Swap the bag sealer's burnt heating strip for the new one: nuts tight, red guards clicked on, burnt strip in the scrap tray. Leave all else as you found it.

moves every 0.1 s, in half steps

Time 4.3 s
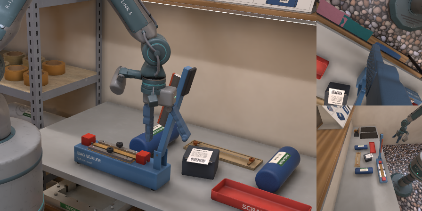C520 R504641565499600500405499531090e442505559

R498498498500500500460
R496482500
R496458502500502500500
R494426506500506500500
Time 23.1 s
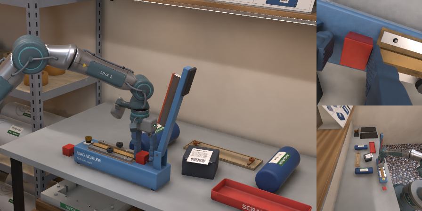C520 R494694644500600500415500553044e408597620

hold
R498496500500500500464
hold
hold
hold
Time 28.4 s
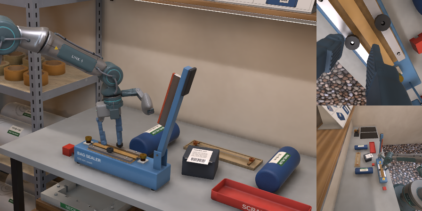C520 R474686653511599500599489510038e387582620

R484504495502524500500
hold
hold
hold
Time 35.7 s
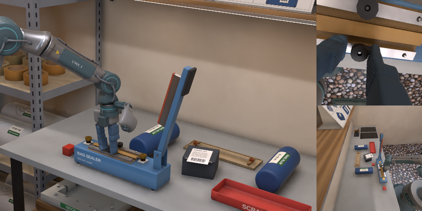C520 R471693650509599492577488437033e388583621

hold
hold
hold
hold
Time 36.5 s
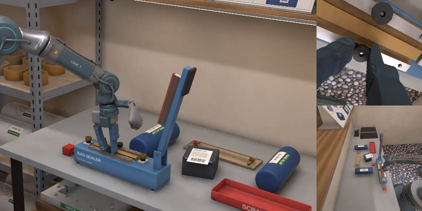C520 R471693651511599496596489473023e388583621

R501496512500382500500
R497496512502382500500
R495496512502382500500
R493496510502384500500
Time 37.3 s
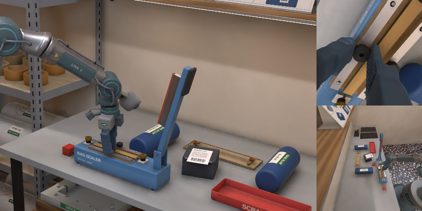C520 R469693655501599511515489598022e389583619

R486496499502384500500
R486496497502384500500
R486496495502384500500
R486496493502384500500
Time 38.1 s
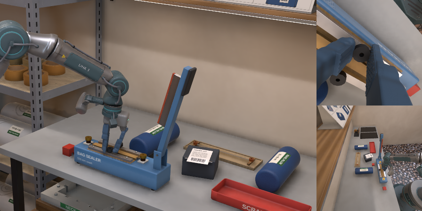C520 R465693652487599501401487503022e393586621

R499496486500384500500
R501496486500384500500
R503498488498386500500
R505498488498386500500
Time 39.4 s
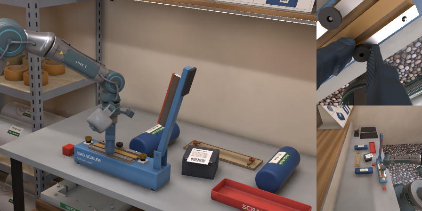C520 R468693649500599488509488401022e391585623

hold
hold
hold
hold
R494496498500528498500
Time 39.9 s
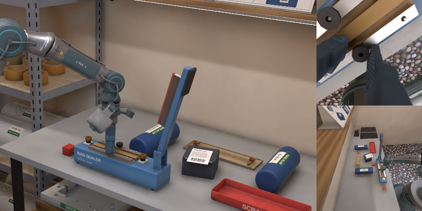C520 R468693649499599488509488401032e391585623

R486496495500574498500
R482496497500608500500
R482498503500620502500
R485498509500622502500
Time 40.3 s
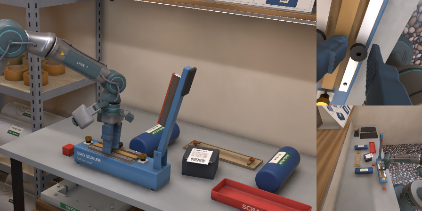C520 R466693649492599490445488418032e392586622

R487498513500620500500
R489496513500620500500
R493496516500622500500
R499498516502622500500
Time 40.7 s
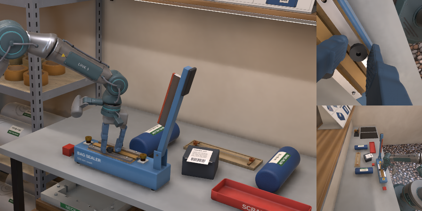C520 R464693652487599498401487491032e393586621

R501498516502620500500
R503496514502620500500
R507496513500620500500
R511498509500620500500
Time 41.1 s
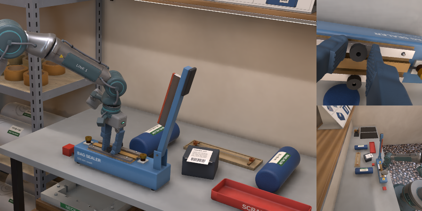C520 R465693655490599508431487571032e392585620

R514498507500620498500
R516496503500622498500
R516496501500622498500
R516496495500620498500
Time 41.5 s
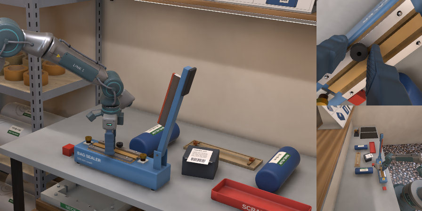C520 R469693656500599512512488599032e390584619

R513498493500620498500
R511498489500620498500
R509496487498620498500
R505496484498622500500
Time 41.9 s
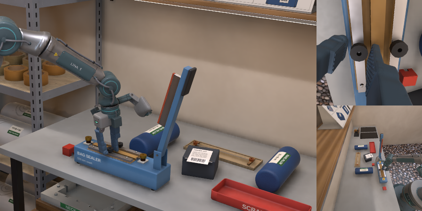C520 R472693654509599507583489554032e388583619

R503496482498622498500
R499498482498620498500
R495498482498620500500
R491498485500606500500
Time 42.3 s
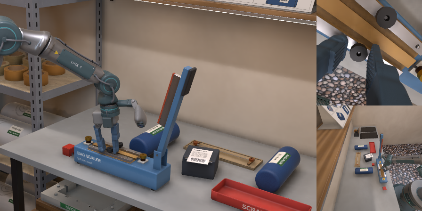C520 R472693651510599496595489470032e388583621

R491496491500578500500
R490496495498546500468
R494498500498520500500
hold
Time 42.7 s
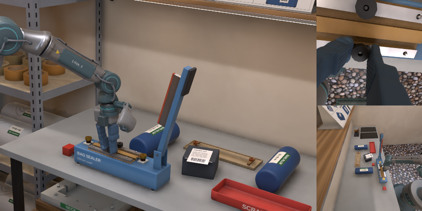C520 R470693650508599492576489436023e388583621

R500496498
hold
hold
R502496500500474500500
R504496504500428500500
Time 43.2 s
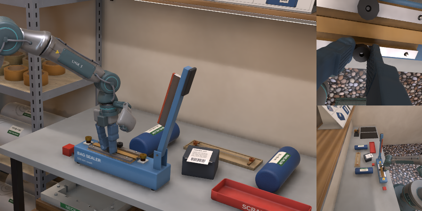C520 R470693650509599492580488441022e388583621

R503496508502396500500
R503496510502384500500
R499496512500382500500
R497496512500382500500
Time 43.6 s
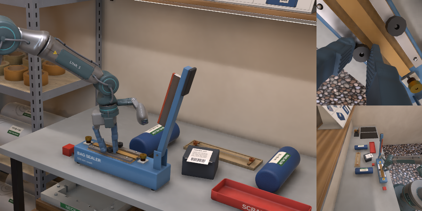C520 R471693652511599501598489515022e387582620

R495496512502384500500
R491496509502384500500
R489496509502384500500
R487496507502384500500
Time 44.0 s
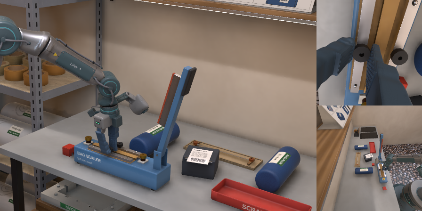C520 R470693655506599509554489584022e388583619

R486496503502384500500
R486496501502384500500
R484496499502384500500
R484496497502386500500
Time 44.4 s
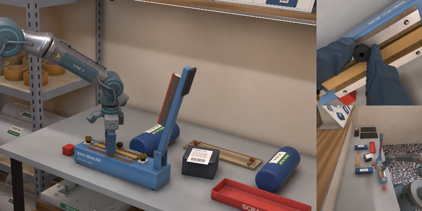C520 R467693655497599511473489596022e391584619

R486496493502386502500
R487496491502384502500
R489496489500384502500
R491496487500384502500
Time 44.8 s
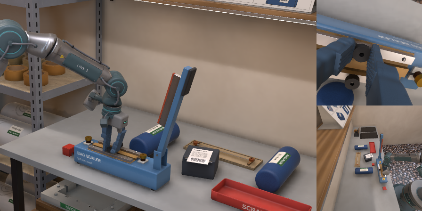C520 R465693654489599505411488543022e393586620

R493496485500384502500
R497496486500384502500
R499496486500386502500
R503496486500386502500
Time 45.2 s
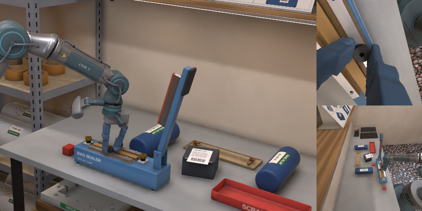C520 R465693651488599496409488462022e393586622

R505496486498384500500
R507496488498384500500
R509496491500386500500
R511496493500386500500
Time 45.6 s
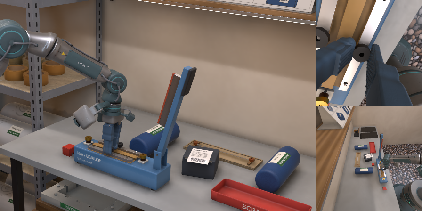C520 R467693649495599489468488406022e392586623

R508496495498410500500
R504496496498454498500
hold
hold
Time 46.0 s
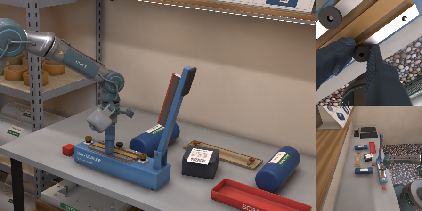C520 R468693649500599488509488401022e391585623

R498496498500502500510
hold
hold
hold
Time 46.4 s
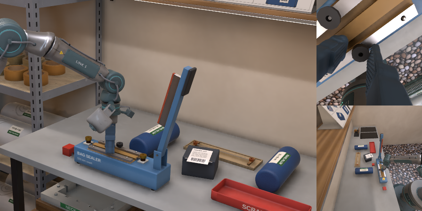C520 R468693648499599488509488401032e391585622

R496498500500508498500
R490498497500550498500
R484496495500594500500
R484498499500618500500
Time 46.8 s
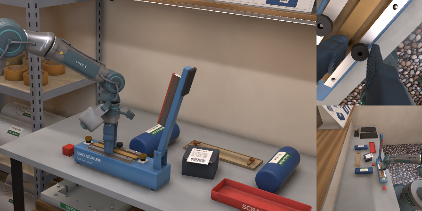C520 R467693648496599489474488404032e391585622

R483498507500620500500
R485498513500620502500
R487496513500622502500
R493498514500622500500
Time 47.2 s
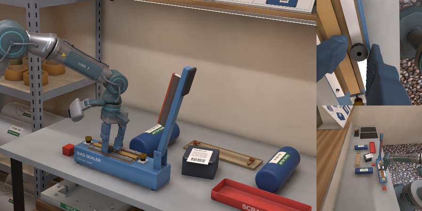C520 R464693650488599495410487459032e393586622

R497496516500620500500
R499496516502620500500
R503498516502620498500
R505498514500620498500
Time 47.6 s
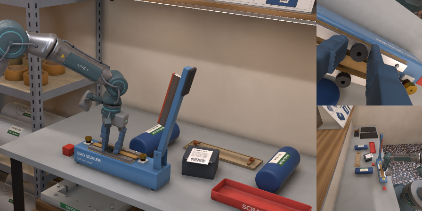C520 R464693654488599505411487544032e393585620

R509498511500622500500
R514496507502622500500
R514496505502620498500
R514496501500620498500
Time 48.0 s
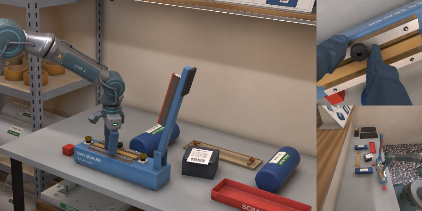C520 R467693656496599512478488597032e391584619

R514496499500620498500
R515498493500620498500
R513498491500620498500
R511496487498622500500
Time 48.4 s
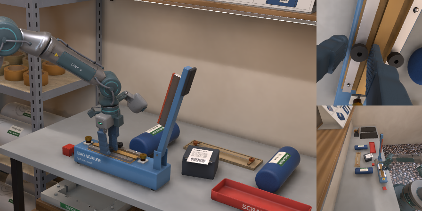C520 R471693655506599510561488578032e389583619

R507496486498622500500
R503498484498620498500
R501496482498620498500
R497496482498622498500
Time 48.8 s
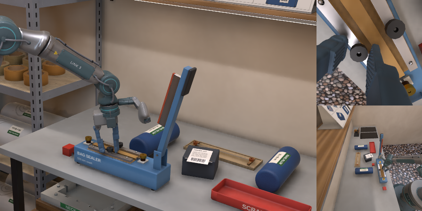C520 R472693652511599500599489503032e388583620

R493498481498618500500
R491498487500592500500
R490496493500562500468
R492496499498532500500
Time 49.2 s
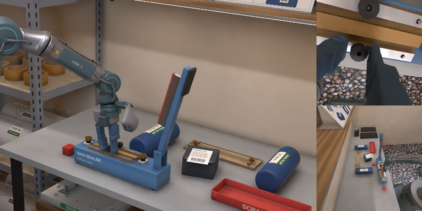C520 R471693649509599493579489439032e388583621

hold
hold
R500496498500490500500
R502496502502450500500
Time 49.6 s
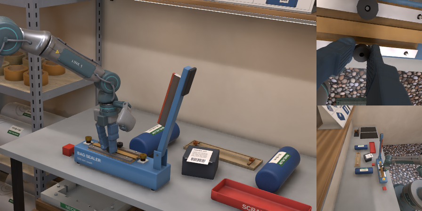C520 R470693650508599492577488437022e388583622

R503496508502406500500
R503496510500384500500
R501496512500380500500
R497496512502380500500
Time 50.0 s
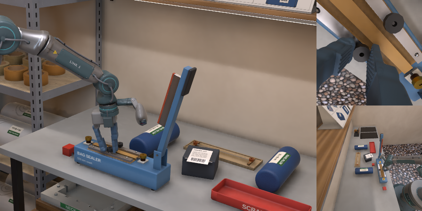C520 R471693652511599500599489507022e387582620

R495496512502380500500
R493496512502380500500
R489496509502380500500
R487496507502382500500
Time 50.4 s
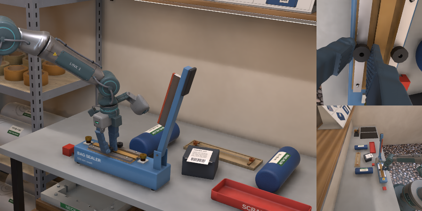C520 R470693654506599509558489581022e388583619

R486496505502382500500
R486496503502380500500
R484496499502380500500
R484496497502382500500
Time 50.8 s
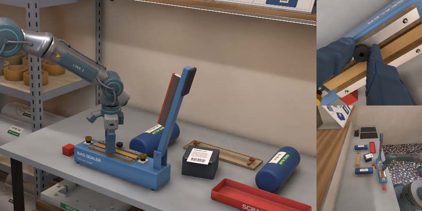C520 R467693655497599511476488596022e390584619

R486496493500382500500
R487496491500380502500
R489498489500380502500
R491498487500380502500
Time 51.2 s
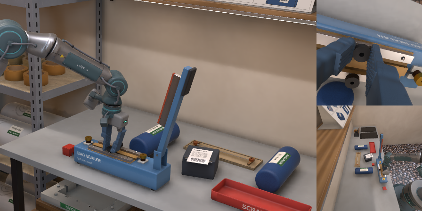C520 R465693654489599505411487543022e393586620

R493496485500382500500
R497494486500382500500
R501496486500382500500
R503496486498380500500
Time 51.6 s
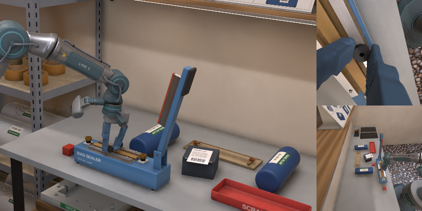C520 R465692651488599496409487459022e393586622

R505496488498388500500
R503496492498430500500
R500496496500474500500
hold
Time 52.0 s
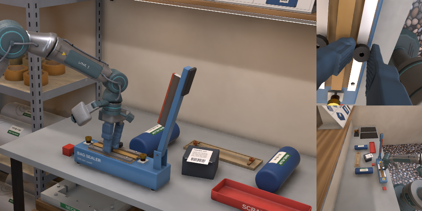C520 R466692649492599490443487419022e393586623

hold
R498486498
R498474502500504498500
R495466520500520498500
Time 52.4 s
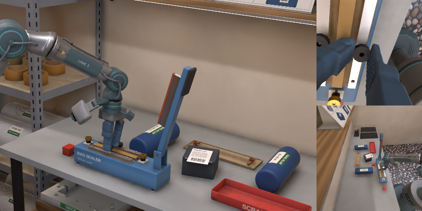C520 R466690650492599490442487419022e392585622

R491468543500540498500
R489482575502560496500
R485496597502574496500
R484510609504580498500
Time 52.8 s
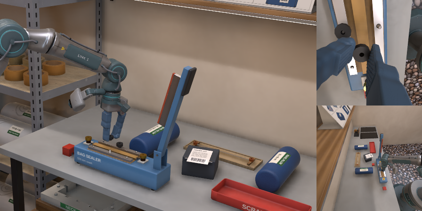C520 R464686664491599493415489449022e391587627

R484522609504582498500
R487542601504584498500
R487560591504584500500
R489576569506580502500
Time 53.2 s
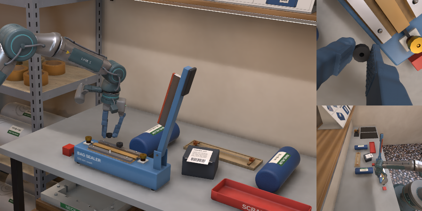C520 R461695685490599499401490507022e395592637

R493584548504574502500
R494576524504562502500
R497560510504546502500
R498538500502524500500
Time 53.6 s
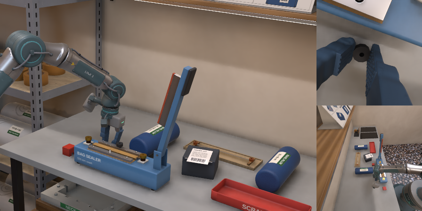C520 R460711692488599506414487550022e400598641

R498522500
hold
hold
R498498498
R498498498
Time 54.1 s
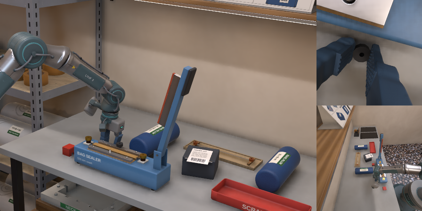C520 R460714692489599506416488552022e401599642

R498498498500502500510
R498498498500502500503
hold
hold
hold
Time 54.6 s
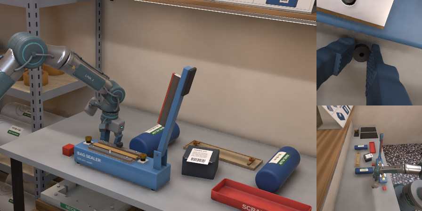C520 R460714692489599506416487553022e401599642

hold
hold
hold
hold
R496480502500500500507
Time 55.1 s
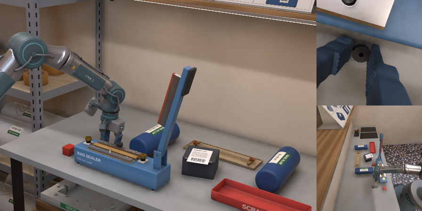C520 R460714692489599506416487553025e401599642

R496460502500500500513
R498440498500502498500
R500430494500512498500
R505428488496548498500
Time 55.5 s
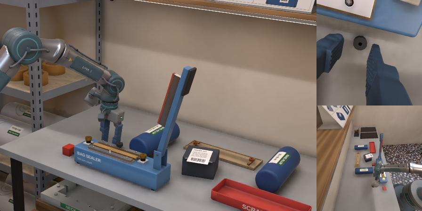C520 R460702692490599507420488559038e397595639

R511430483490584499500
R516438475490604497500
R520444467492610497500
R525450460494610496500
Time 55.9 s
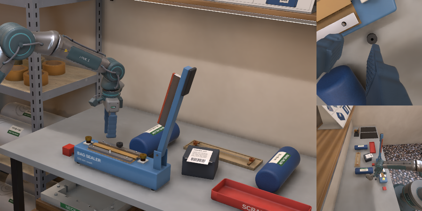C520 R465689686496600505483495598038e393590635

R529458454494610496500
R532468450496610494500
R534476446499610492500
R536484444501610492500
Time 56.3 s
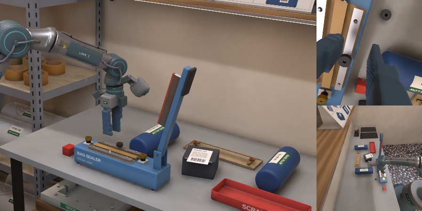C520 R472684676503600503559496581038e392588630

R536490444503610492500
R534500448505604492500
R527506454505592492500
R518512467502572494500
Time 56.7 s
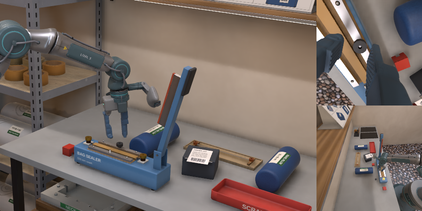C520 R479685666509600501597491522038e393587626

R509514483502550496500
R503510492500526496500
R498502496500508498500
hold
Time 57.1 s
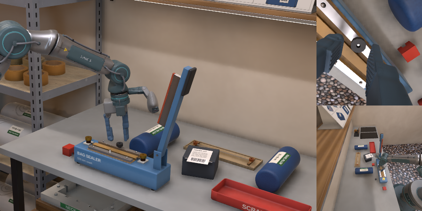C520 R480687664511599500599489505038e393587626

hold
R498508500
R496520500
R496530500
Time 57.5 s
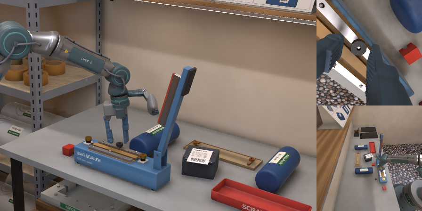C520 R480690664511599500599489505038e394588626

R496530498
R494520498
R492506497500500500462
R494496500
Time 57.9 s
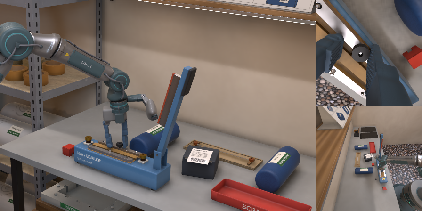C520 R479694664511599500599489505034e395588627

hold
hold
hold
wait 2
R496496506500452500500
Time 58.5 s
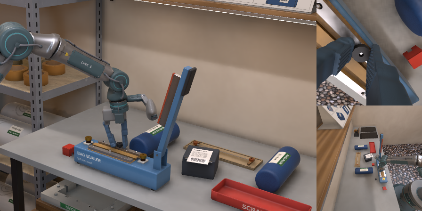C520 R479694664511599500599489505023e394588627

R495496510500404500500
R491496511500380500500
R489496511502380500500
R487496509502380500500
